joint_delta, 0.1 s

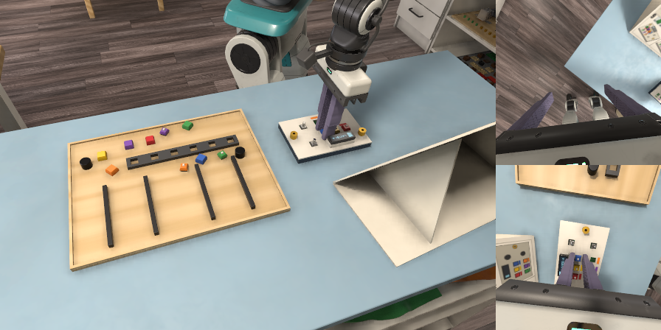R joints 108 -1 130 120 94 47 23, 277 -459 30, 0 0 -100, -68 73 0, 19. L joints 99 12 -87 88 99 -95 77, 441 0 234, 0 0 -100, 0 -100 0, 128. Torso joints 389. Base. Camera 342 -1037 552, -25 60 -76, 91 41 3

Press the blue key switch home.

R502498499500497501503510 B500500500
